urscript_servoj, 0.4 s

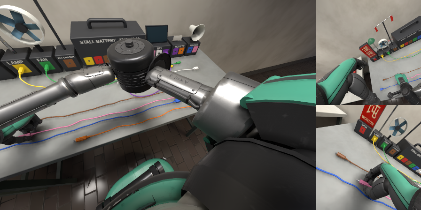R joints 95 -12 -96 85 -135 96 -68, 452 200 14, 7 8 -99, 97 -23 5, 7, tips 15 34 124, 24 57 125, 6 55 124, -10 40 62, -21 40 56. L joints 139 59 -65 102 95 -114 44, 409 259 440, 0 0 -100, -100 0 0, 96, tips 15 12 123, 21 -106 124, 4 -106 125, -13 -107 122, -28 -104 102. Torso joints 177. Base. Head -34 46. Camera 153 -46 389, 41 -39 -82, -55 -82 12
servoj([1.6622, -0.2060, -1.6678, 1.4839, -2.3570, 1.6672, -1.1816]) # right
rq_move(237) # right
set_thumb([0.015, 0.034, 0.124]) # right
set_index([0.024, 0.057, 0.125]) # right
set_middle([0.006, 0.055, 0.124]) # right
set_ring([-0.010, 0.040, 0.062]) # right
set_little([-0.021, 0.040, 0.056]) # right
servoj([2.4285, 1.0313, -1.1358, 1.7729, 1.6618, -1.9978, 0.7602]) # left
rq_move(0) # left
set_thumb([0.015, 0.012, 0.123]) # left
set_index([0.021, -0.106, 0.124]) # left
set_middle([0.004, -0.106, 0.125]) # left
set_ring([-0.013, -0.107, 0.122]) # left
set_little([-0.028, -0.104, 0.102]) # left
set_torso([0.177])
set_base([0.000, 0.000, 0.0000])
set_head([-0.6009, 0.8010])

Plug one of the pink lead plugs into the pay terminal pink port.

servoj([1.6719, -0.2148, -1.6545, 1.4744, -2.3439, 1.7030, -1.1570]) # right
rq_move(255) # right
set_thumb([0.016, 0.051, 0.118]) # right
set_index([0.022, 0.047, 0.122]) # right
set_middle([0.006, 0.047, 0.122]) # right
set_ring([-0.010, 0.040, 0.059]) # right
set_little([-0.021, 0.040, 0.054]) # right
servoj([2.4288, 1.0305, -1.1360, 1.7712, 1.6612, -1.9979, 0.7592]) # left
set_base([0.000, 0.000, 0.0002])
